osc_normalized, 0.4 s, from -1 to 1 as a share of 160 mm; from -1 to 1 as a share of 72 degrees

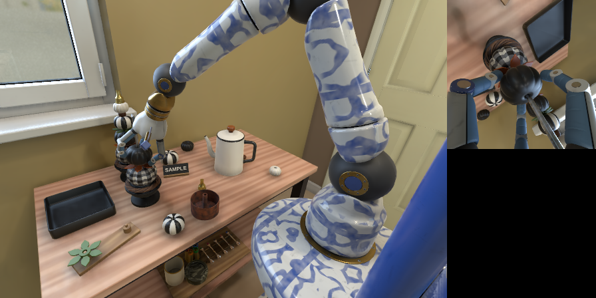R 540 272 935, 42 24 -87, 76 43 48, 72, tips 0 -44 146, 38 22 146, -38 21 146. Base. Camera -49 442 1258, 68 -56 -47, -62 -78 4

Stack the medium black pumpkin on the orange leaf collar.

[-0.034, -0.016, 0.074, 0.000, 0.000, 0.000, -0.09, 0.000, -0.020, 0.001, 0.011, 0.000, 0.000, -0.009, 0.000, 0.000, 0.000, 0.000, 0.000]
